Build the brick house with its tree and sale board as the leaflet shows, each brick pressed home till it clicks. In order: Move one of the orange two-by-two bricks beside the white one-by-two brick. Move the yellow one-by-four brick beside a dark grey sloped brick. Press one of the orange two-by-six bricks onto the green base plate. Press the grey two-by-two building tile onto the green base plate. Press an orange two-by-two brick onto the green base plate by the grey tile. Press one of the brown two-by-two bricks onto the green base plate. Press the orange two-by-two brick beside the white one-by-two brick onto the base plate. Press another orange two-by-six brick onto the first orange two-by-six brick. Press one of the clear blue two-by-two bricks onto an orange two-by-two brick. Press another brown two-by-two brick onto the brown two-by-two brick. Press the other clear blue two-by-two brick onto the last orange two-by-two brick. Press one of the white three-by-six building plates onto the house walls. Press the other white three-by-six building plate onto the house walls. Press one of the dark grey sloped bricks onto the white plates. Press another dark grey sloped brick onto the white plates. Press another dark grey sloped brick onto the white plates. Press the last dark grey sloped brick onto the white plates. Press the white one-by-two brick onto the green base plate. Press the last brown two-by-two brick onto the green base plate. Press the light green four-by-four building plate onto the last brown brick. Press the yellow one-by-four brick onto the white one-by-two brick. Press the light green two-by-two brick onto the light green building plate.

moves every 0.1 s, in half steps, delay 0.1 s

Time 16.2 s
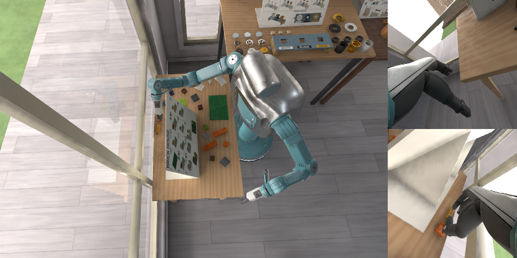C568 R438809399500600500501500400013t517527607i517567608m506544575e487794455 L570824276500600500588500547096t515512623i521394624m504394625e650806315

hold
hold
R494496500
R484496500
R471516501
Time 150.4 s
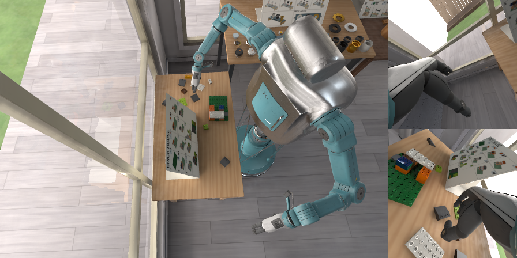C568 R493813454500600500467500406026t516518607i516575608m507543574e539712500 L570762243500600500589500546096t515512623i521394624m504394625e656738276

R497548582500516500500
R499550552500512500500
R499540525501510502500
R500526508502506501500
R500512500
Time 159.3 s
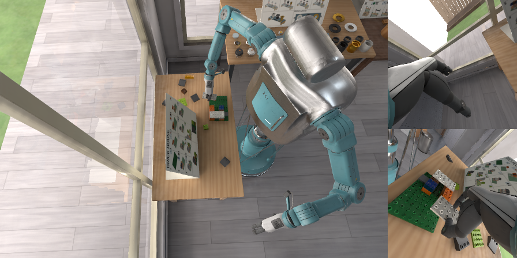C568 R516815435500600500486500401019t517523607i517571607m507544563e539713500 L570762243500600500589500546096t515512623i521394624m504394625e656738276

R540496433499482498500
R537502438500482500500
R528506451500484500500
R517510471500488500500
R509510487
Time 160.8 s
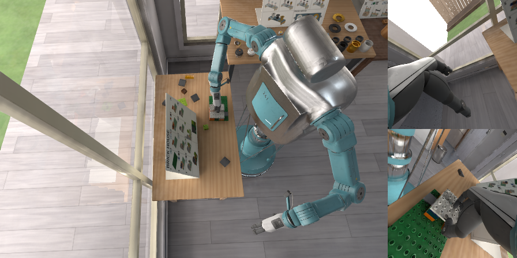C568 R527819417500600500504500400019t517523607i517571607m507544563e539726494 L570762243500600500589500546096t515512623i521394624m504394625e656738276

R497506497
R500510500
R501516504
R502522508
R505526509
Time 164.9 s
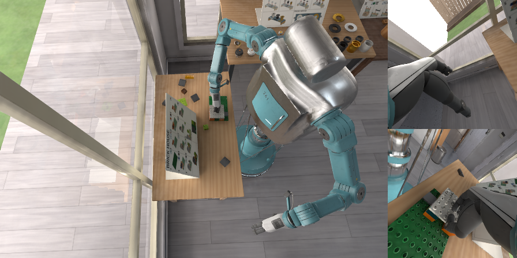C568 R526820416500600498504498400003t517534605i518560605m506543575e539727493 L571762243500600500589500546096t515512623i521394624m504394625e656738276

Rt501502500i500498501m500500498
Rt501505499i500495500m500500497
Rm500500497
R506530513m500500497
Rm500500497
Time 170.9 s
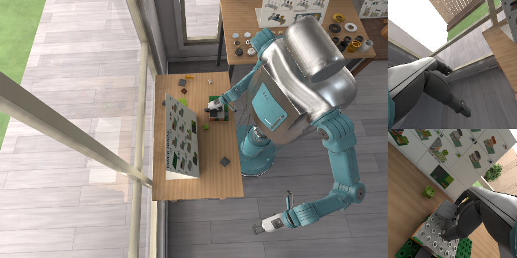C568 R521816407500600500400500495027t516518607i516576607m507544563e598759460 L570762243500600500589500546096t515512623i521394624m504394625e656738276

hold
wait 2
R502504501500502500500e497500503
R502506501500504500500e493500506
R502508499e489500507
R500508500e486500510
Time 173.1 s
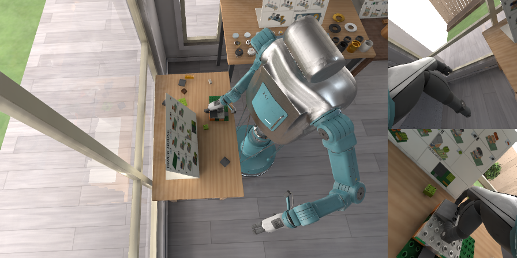C568 R521819407500600500400500497031t515515608i516579608m507544563e594759463 L570762243500600500589500546096t515512623i521394624m504394625e656738276

R499484496t500499501m500500501
R500476492t501503497i501497497m500499511
R501480487t501509497i501491498
R500492484500498500500t502512497i502489498
R500502485t500502499i500499499
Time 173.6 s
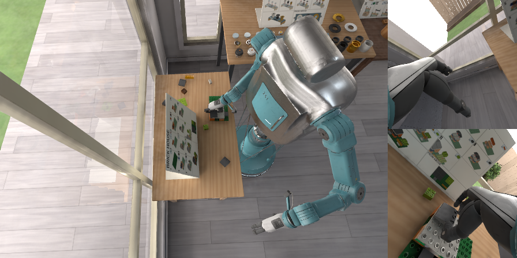C568 R521815405500600500400500496025t516519607i516574608m507543573e594759462 L570762243500600500589500546096t515512623i521394624m504394625e656738276

R501508489500498500500t500503499i500498499m500500499
R500506494t500499500i500497500m500500501
Rt500502500
Rt501503500m500500501
Rt500501500
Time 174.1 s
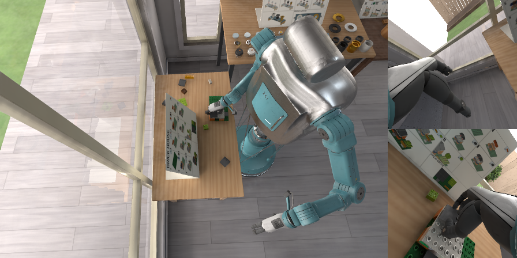C568 R521816403500600500400500495018t517523606i517569608m507543575e594760460 L570762243500600500589500546096t515512623i521394624m504394625e656738276

Rt501504499i501496499m500500497
Rt500502500i500499500m499500500
Ri500497499m499500500
R500504500t500499500i500501500m500500501
R498508501t500500501
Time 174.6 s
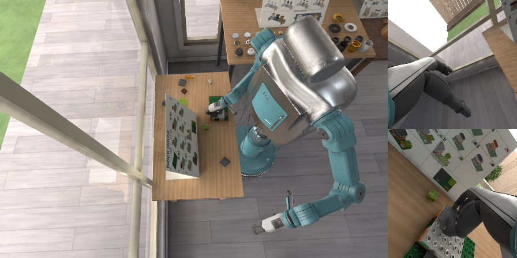C568 R521816403500600500400500495013t517526606i517566607m506543574e594760460 L570762243500600500589500546096t515512623i521394624m504394625e656738276

R500512500t501500500i500502501
R502518501t500501500
R505524505
R506528507
R506532509t499499502e496498507
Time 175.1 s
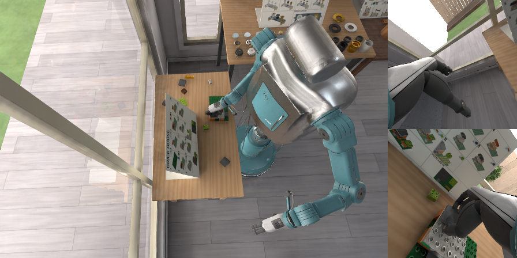C568 R521817403499600499400499495013t518528605i518567607m506543574e594760460 L571762243500600500589500546096t515512623i521394624m504394625e656738276

R509534510t499498503i499501502e489498513
R509534510e490498511
hold
hold
Rt500500503i500498501m500500499
Rt500503502i500495500m500500497
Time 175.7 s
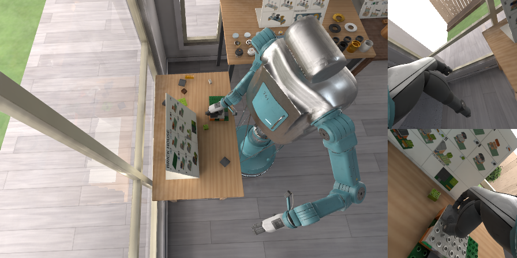C568 R522818403499600499400499495012t517529603i517568606m506543574e592760462 L571762243500600500589500546096t515512623i521394624m504394625e656738276

R507530511t501504501i501494499
R501514510m500500497
R496496507t500502502m500500497
R493486504t499498503i499501502m500500499
R496480501t499495503i499504502m500500503
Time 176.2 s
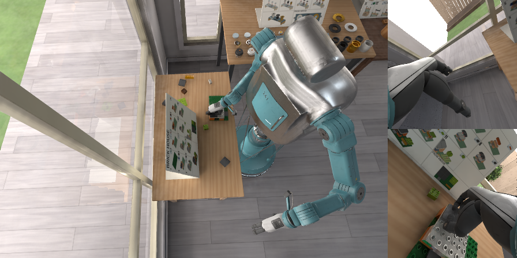C568 R521818403500600500400500495005t518533604i518562605m506543569e592760462 L570762243500600500589500546096t515512623i521394624m504394625e656738276

R493470506500504500500t498488503i498511502m500500505
R481464515501512498500t498483504i498516503
R453470531501526498500t498486504i498514504
R430484548501538496500t499491503e461518479
R416500558501544496500e441518483
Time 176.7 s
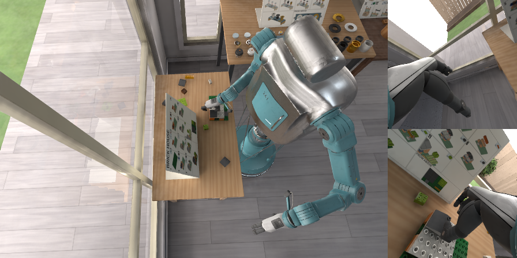C568 R514810408501600500400501508031t516515609i516579610m506543574e590761460 L570762243500600500589500546096t515512623i521394624m504394625e656738276

R408510566501542496500e437516482
R407516571500534494500e437510490
R410516572498520494500
R410516574497502495500
R413516575494488493500
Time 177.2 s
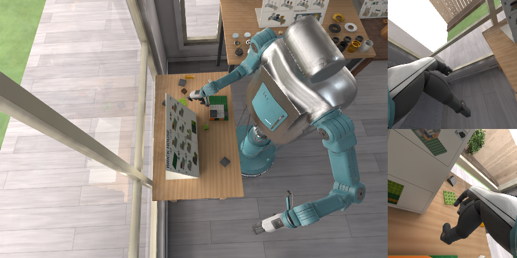C568 R491813426507600499407507536034t515513610i515581611m506543574e574764458 L570762243500600500589500546096t515512623i521394624m504394625e656738276

R410514572493486496500
R406512567493492498500
R401512556496508499500
R396512545498524501500
R391514533499540502500
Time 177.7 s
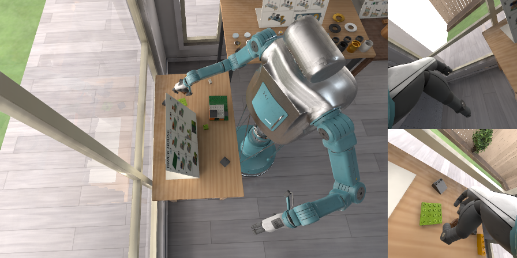C568 R466817443511599493407513533034t515513610i515581611m506543574e555760464 L570762243500600500589500546096t515512623i521394624m504394625e656738276

R392514523501552504500
R402512512503554503500
R410510505503550505500
R425508491506534507500
R443506472510512508500
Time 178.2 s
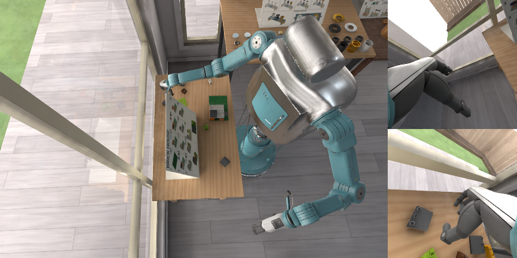C568 R440821447505599490429511569034t515513610i515581611m506543574e528753446 L570762243500600500589500546096t515512623i521394624m504394625e656738276

R475504455512484507500
R512502445510458508500
R532506450508450506500
R533510460505456505500
R521514471505468503500
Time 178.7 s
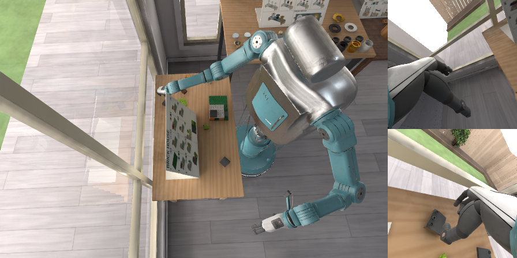C568 R439822436501600499414501550034t515513610i515581611m506543574e527752441 L571762243500600500589500546096t515512623i521394624m504394625e656738276

R512516484502482501500
R505512495
hold
R500502500
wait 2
R497508488500496500500
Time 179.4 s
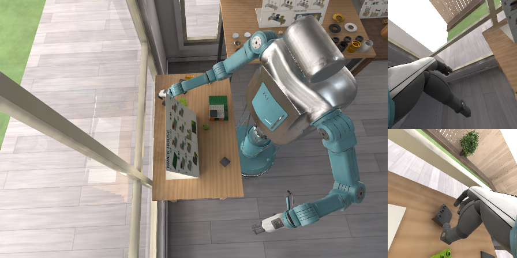C568 R441825434500600500408500540034t515513610i515581611m506543574e531755443 L570762243500600500589500546096t515512623i521394624m504394625e656738276

R492518477500492500500
R493522481
R496522493
R500520500
R501516502
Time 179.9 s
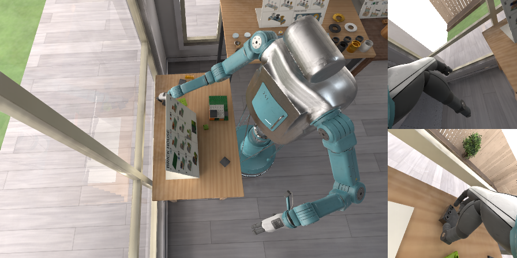C568 R440829430500600500407500537034t515513610i515581611m506543574e528754439 L570762243500600500589500546096t515512623i521394624m504394625e656738276

R500512500
R500508500t500503496i500497496
Rt501505496i501495496
hold
Rt501504499i501496500
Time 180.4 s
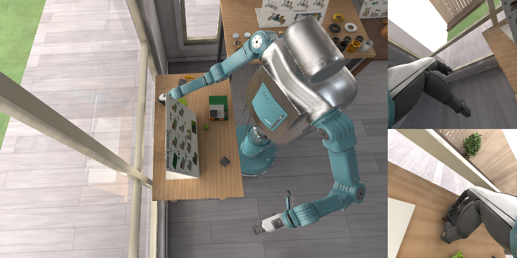C568 R440832431500600500407500537030t516515608i516578608m506543574e527753438 L570762243500600500589500546096t515512623i521394624m504394625e656738276

Rt500501500i500498500
Rt500504499i501496499m500500498
Rt500507499i501493498m500500497
Ri501493498m500500497
Rt500508499i501492498m500500497
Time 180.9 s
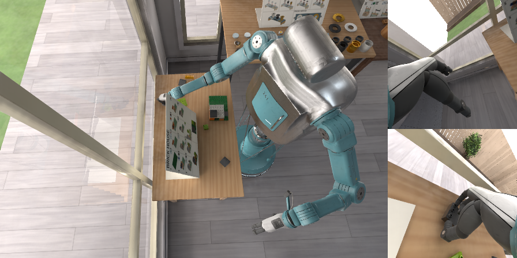C568 R440832430500600500407500537027t516518607i517576607m506543572e527753438 L570762243500600500589500546096t515512623i521394624m504394625e656738276

R498496501m500500497
R497490505499502498500t501508498m500500497
R495482518497506495500m500500497
R490478534494512491500
R491478552490514486500m500500497
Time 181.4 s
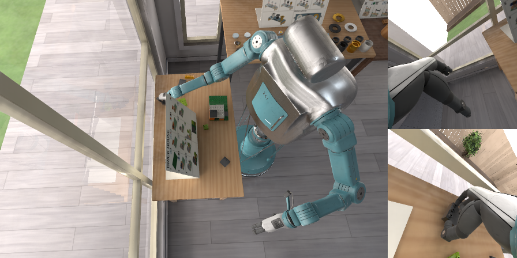C568 R439830432502600499408502539026t516518607i516576607m506543568e527752439 L570762243500600500589500546096t515512623i521394624m504394625e656738276

R502484562486510485500
R532488543485492490500m500500497e531514562
R564490514484472496500
R587490491488462501500
R600486477491462506500m500501499
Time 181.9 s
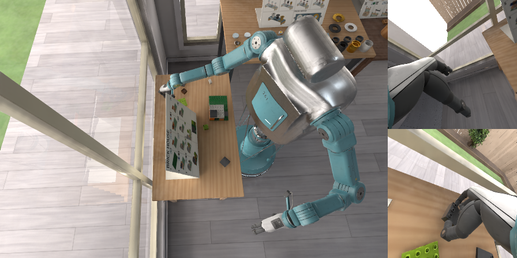C568 R445825442511599488408515535026t517518607i516576607m506543564e532754451 L570762243500600500589500546096t515512623i521394624m504394625e656738276

R609486467498468507500
R614486461506482509500
R615484459511496510500
R613478457515502508500
R608474456515502508500
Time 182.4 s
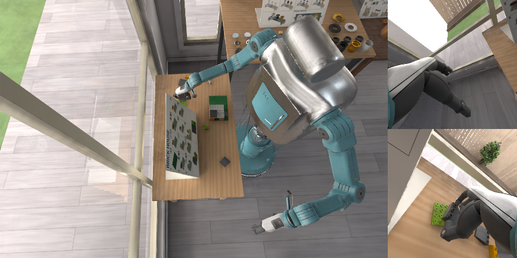C568 R473821434506599492401508515027t517518607i516576607m506544563e560761464 L570762243500600500589500546096t515512623i521394624m504394625e656738276

R606472457510496508500
R606472457505490505500
R606470455502486501500
R600470456502484501500e570480514
R589474462501482502500e560478517
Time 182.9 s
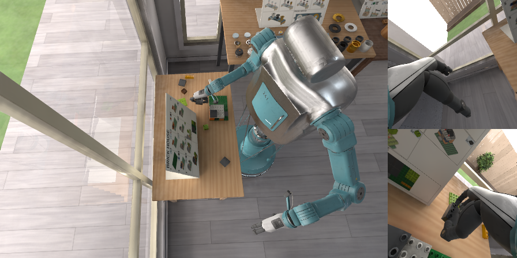C568 R501814423501600500400501509027t517518607i516576607m506544563e585761463 L570762243500600500589500546096t515512623i521394624m504394625e656738276

R576482467500484500500e553480513
R563492473499488498500
R546502479499490498500
R528510488
R513510494
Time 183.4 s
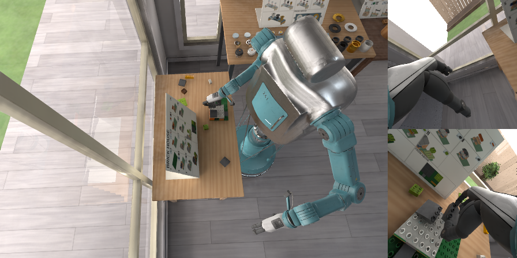C568 R520810415500600501400500496027t517518607i516576607m506544563e598756465 L570762243500600500589500546096t515512623i521394624m504394625e656738276

R503506497498498501500
hold
R501502502500500500500
hold
hold
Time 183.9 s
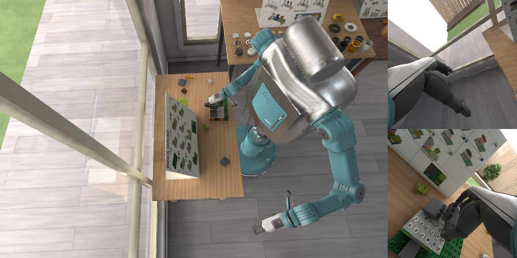C568 R521811415500600500400500495027t517518607i516576607m506544563e600756466 L570762243500600500589500546096t515512623i521394624m504394625e656738276

R499510502500502500500
R497522505500504500500e493500504
R499526504500504500500e489500507
R500524500
R501518498
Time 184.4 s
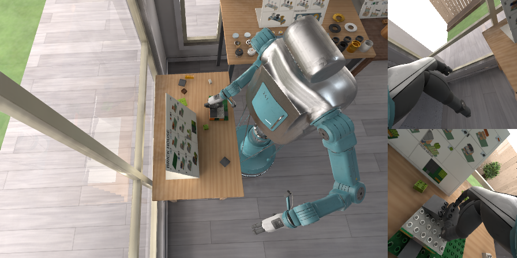C568 R521816415500600500400500497027t517518607i516576607m506544563e599756466 L570762243500600500589500546096t515512623i521394624m504394625e656738276

R501510496e491502506
R500510500e490500509
R499510502e493500506
hold
hold
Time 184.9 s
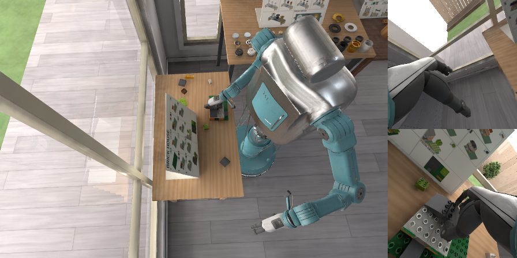C568 R521818415500600500400500497027t517518607i517576607m506544563e597756467 L570762243500600500589500546096t515512623i521394624m504394625e656738276

hold
R500502500
R500500500t500505499i501494499
Rt500502500i500498500
Rt500499500i500501500
Rt499499500
Rt499498500i500502500
hold
Rt500498501i499502501
R498498501t500497502i499502503
R498492501t500498502m500499503
R499484502m500500506
